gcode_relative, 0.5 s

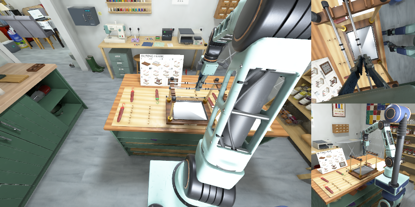R 507 -114 284, 0 1 -100, -100 1 0, 6. Base. Camera -3 138 718, 65 2 -76, 3 -100 0

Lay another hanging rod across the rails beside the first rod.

G91 G1 X0.0 Y0.0 Z0.0 A0.2 B0.0 C0.0 S21.3
